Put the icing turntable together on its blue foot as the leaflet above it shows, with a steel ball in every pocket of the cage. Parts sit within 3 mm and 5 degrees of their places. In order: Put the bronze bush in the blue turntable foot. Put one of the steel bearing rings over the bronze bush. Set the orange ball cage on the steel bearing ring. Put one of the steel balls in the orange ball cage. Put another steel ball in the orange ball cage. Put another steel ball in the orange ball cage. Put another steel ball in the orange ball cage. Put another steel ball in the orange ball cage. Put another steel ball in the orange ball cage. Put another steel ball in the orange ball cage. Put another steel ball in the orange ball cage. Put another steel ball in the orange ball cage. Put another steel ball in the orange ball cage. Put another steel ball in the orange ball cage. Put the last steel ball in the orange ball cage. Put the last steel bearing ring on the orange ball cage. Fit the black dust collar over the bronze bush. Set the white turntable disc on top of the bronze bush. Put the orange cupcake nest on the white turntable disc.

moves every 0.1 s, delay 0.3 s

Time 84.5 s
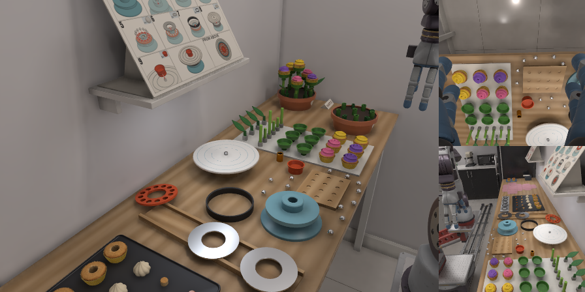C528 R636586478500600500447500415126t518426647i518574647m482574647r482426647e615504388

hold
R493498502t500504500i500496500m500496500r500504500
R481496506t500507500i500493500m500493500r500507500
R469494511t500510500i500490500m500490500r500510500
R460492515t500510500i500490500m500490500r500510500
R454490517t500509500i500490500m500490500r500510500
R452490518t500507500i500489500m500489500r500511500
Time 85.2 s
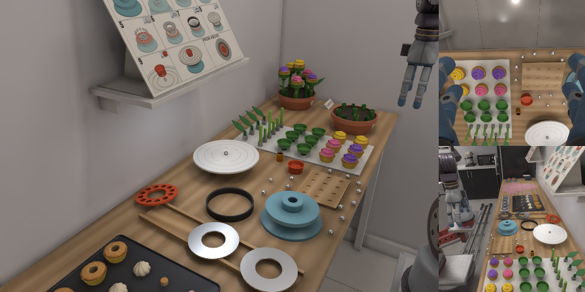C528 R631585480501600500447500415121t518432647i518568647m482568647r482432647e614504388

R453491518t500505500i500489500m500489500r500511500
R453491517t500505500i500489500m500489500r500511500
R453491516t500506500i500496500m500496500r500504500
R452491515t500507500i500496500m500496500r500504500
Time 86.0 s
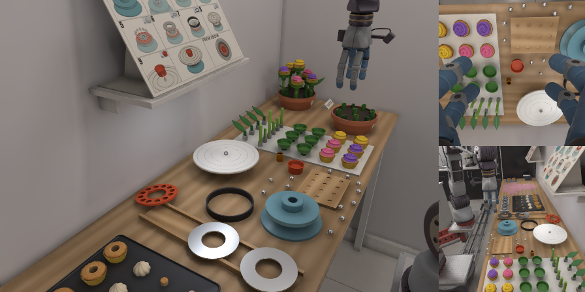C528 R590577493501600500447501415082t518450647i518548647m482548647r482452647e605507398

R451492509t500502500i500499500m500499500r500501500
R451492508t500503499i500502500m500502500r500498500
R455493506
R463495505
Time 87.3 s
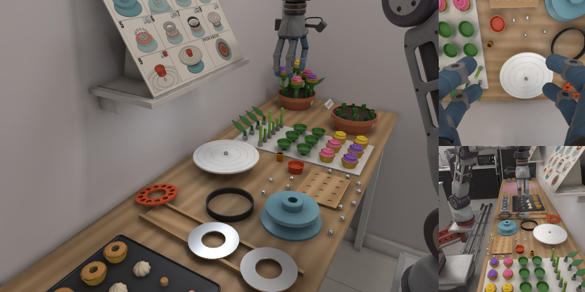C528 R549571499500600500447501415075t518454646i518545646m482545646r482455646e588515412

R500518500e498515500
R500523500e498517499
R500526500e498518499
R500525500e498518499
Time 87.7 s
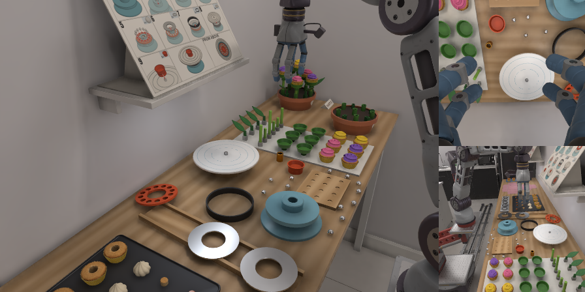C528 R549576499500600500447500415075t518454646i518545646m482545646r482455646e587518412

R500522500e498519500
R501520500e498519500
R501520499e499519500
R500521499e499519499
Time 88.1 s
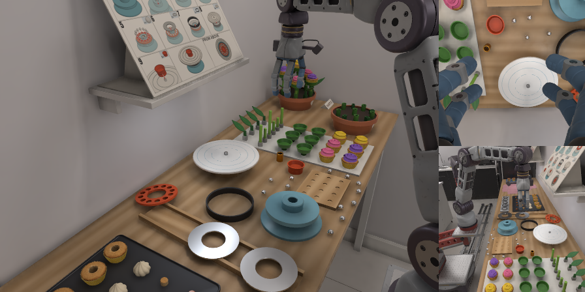C528 R549587499500600500447500415075t518454646i518545646m482545646r482455646e586526412

R500522500e499520500
R500522500e499520500
R500521500e499520500
R500521500e499520500
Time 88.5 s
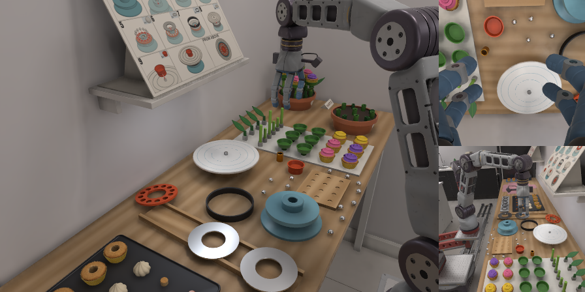C528 R549596499500600500447500415075t518454646i518545646m482545646r482455646e586534411

R500521500e499520500
R501521500e500520500
R501520500e500520500
R500520499e500520500
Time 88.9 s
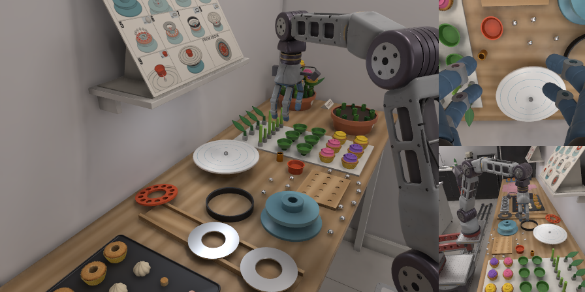C528 R549605499500600500447500415075t518454646i518545646m482545646r482455646e585543411

R500520499e500521500
R500522500e500522500
R501522500e500522501
R501522500e500522501
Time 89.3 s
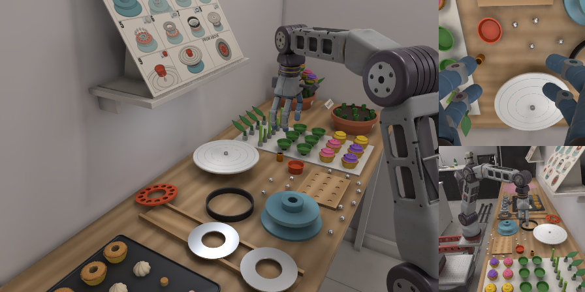C528 R549614499500600500447500415075t518454646i518545646m482545646r482455646e585551411

R500521500e500522501
R500520500e500522501
R500520500e501522501
R500519500e501522501
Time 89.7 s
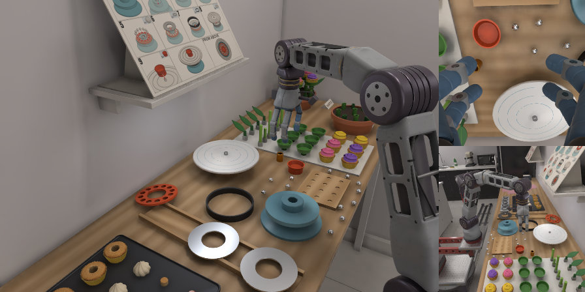C528 R550623499500600500447500415075t518454646i518545646m482545646r482455646e585561411

R500515500e501522501
R500509500e500516501
R500505500
hold
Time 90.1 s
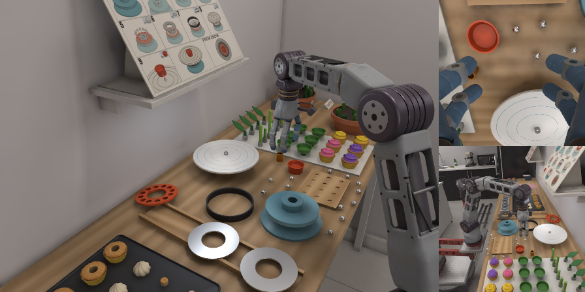C528 R550632499500600500447500415075t518454646i518545646m482545646r482455646e585570411

hold
hold
R501498508499503500500t500501500i500499500m500499500r500501500
R503495517499507500500t500505500i500496500m500496500r500504500
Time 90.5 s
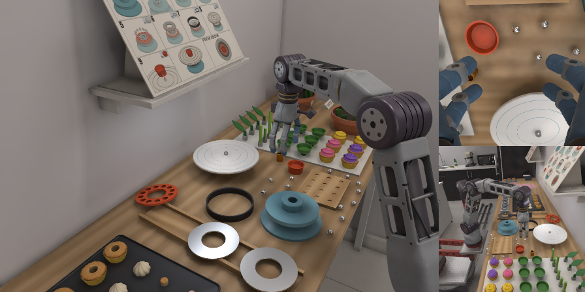C528 R550633499500600500447501415075t518454646i518545646m482545646r482455646e586574411

R505497527500512500500t500508500i500492500m500492500r500508500
R507500533500516500500t500511500i500489500m500489500r500511500
R507510535500518500500t500511500i500488500m500488500r500512500
R506519532500518500500t500511500i500488500m500488500r500512500
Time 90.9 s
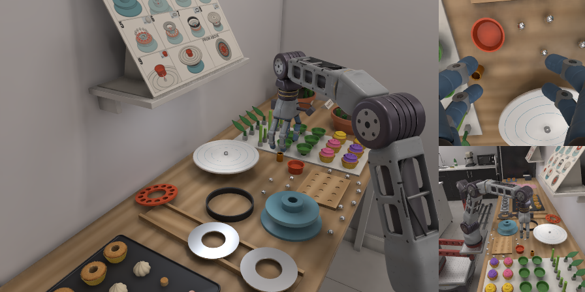C528 R550632504500600500441500419070t518457646i518543646m482543646r482457646e585576415

R504527523500518500500t500508499i500488498m500488498r500512498
R502533514500518500500t500500501i500499500m500499500r500501500
R502531507501514500500t500500501i500500501m500500501r500500501
R501526503501510500500t500506499i500491499m500491499r500509499
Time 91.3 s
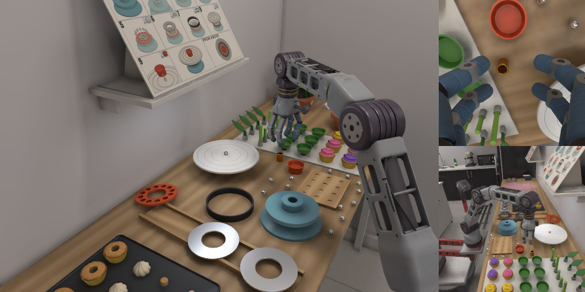C528 R552637518500600499422500437044t518470646i518530647m482530647r482470647e583584428

R500515501t500518495i500475492m500475492r500525492
Rt500503499i500496499m500496499r500504499
R500500499500500500500t500495502i500508502m500508502r500492502
Rt500490503
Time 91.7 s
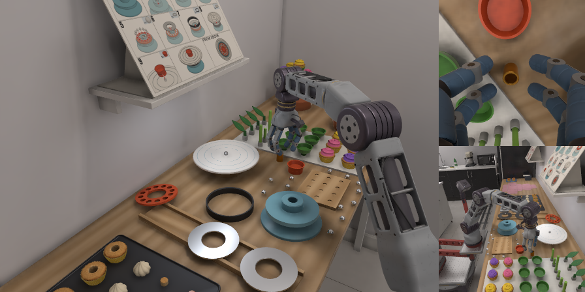C528 R553649520500600500412500453033t518475646i518524646m482524646r482476646e583586431

R500500500
R500502500t500502500i500499500m500499500r500501500
R501511500t500506500i500493500m500493500r500507500
R502519500t500510500i500490500m500490500r500510500
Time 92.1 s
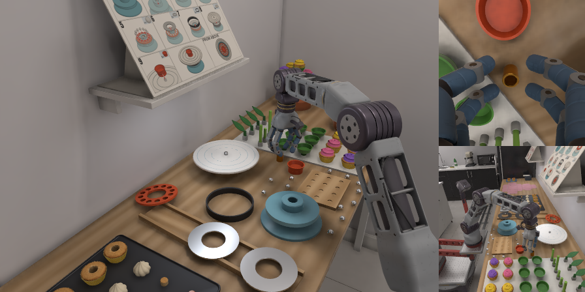C528 R553650520500600500411500454035t518474647i518525646m482525646r482475646e583586431

R501516501i500493500m500493500r500507500
R500508500t500504499i500495499m500495499r500505499
R500503500t500505497i500491496m500490496r500510496
Rt500507497i500489496m500487495r500513495
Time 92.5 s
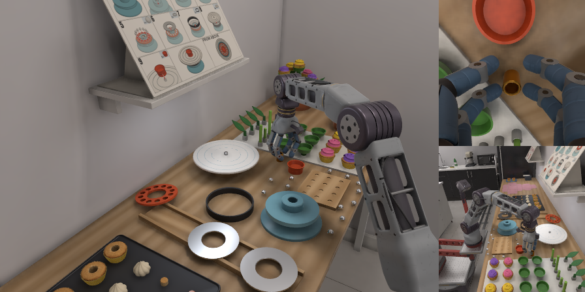C528 R553655520500600500411500453022t518481647i518519647m482519647r482481647e583586431

R500501500
Rt500503499
R500499500
R500496499500501500500
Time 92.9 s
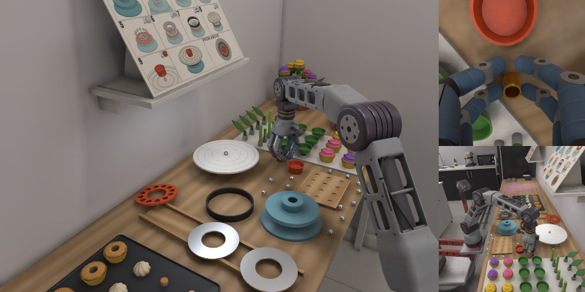C528 R553656521500600500412500453005t518488644i518509643m482517646r482483646e583586431

R499488493500503500500
R498480485500506500500
R496478471500511500500
R494480459500515500500
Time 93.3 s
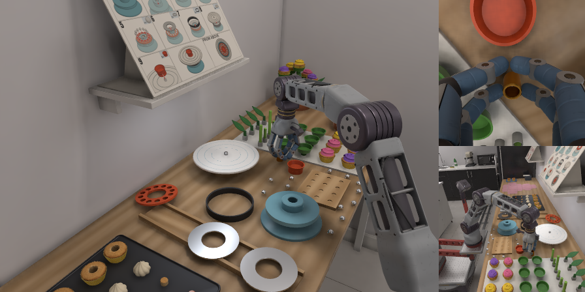C528 R553655520500600500411500455001t518490643i518506642m482517646r482483646e583586431

R493482451500517500500
R493486450499517500500
R493487450499517500500
R493488449500518500500
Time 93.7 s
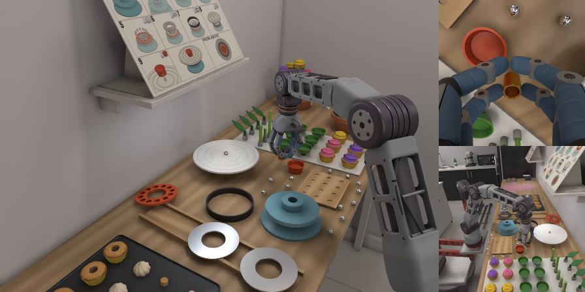C528 R552646506500600500404500471001t518490643i518506642m482517646r482483646e585579420

R493488449500518500500
R493489450499517500500
R493489450499517500500
R493488449499517500500
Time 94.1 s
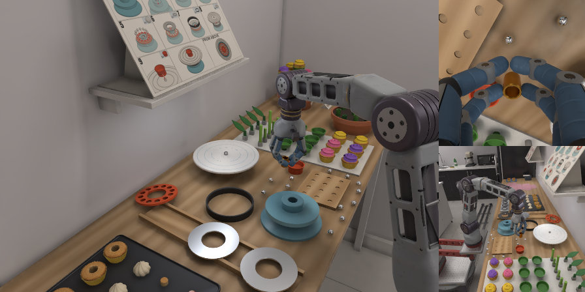C528 R550641484500600501400500497001t518490643i518506642m482517646r482483646e589570401

R493488449499517500500
R493490450499517500500
R493493450500517500500
R494497453500516500500
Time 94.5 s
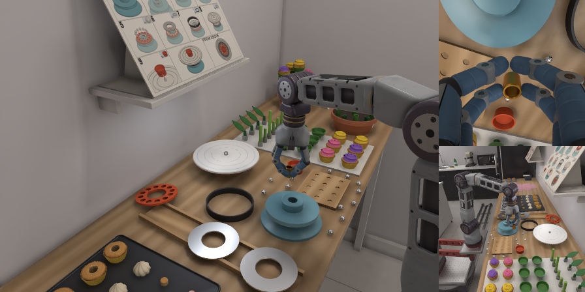C528 R547636462500600500403500522001t518490643i518506642m482517646r482483646e595565383

R495504464499512500500
R497510477499508500500
R498508489499504500500
hold
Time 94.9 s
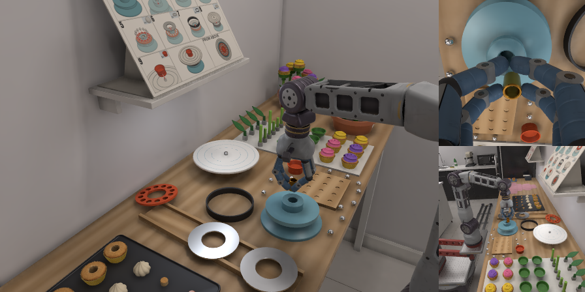C528 R545634442500600501411499545001t518490643i518506642m482517646r482483646e603563368

hold
hold
hold
hold
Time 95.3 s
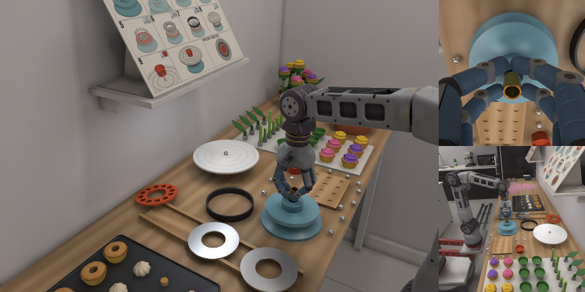C528 R545636437500600500413500549001t518490643i518506642m482517646r482483646e606563366

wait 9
R500501501
hold
R499502501
R499502501
R500506501
R500509500
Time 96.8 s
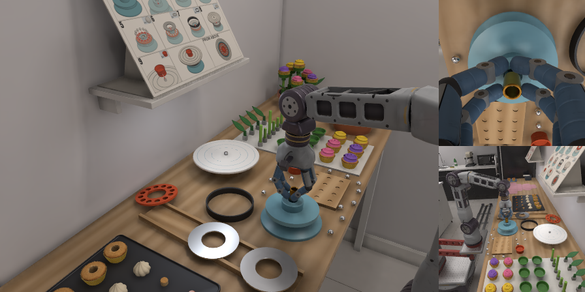C528 R544637438500600500413500549001t518490643i518506642m482517646r482483646e606563366

R500511499
R500510500
hold
R500502500
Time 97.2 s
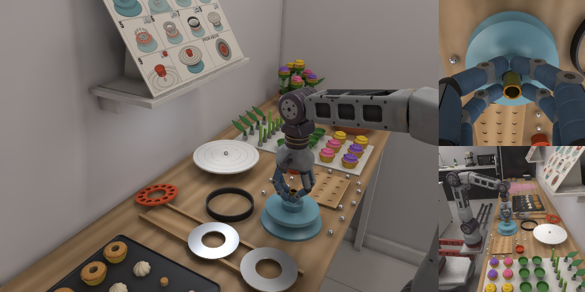C528 R544639438500600500413500549001t518490643i518506642m482517646r482483646e605563367

hold
hold
hold
hold
